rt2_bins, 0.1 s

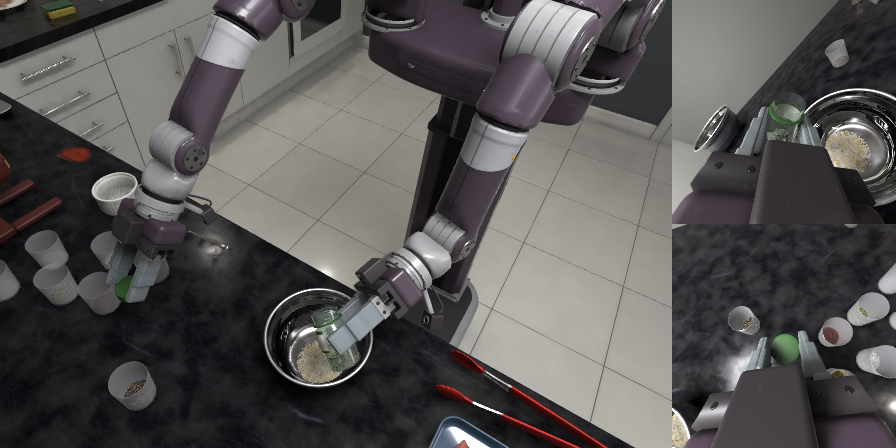R 742 -250 121, 65 -6 -76, -8 -100 0, 41. L 648 61 142, 93 -28 -24, -36 -55 -75, 42. Camera 892 207 670, -58 -36 -73, -55 83 3

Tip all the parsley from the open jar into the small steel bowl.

0 128 128 128 128 128 128 173 130 130 128 147 122 123 168
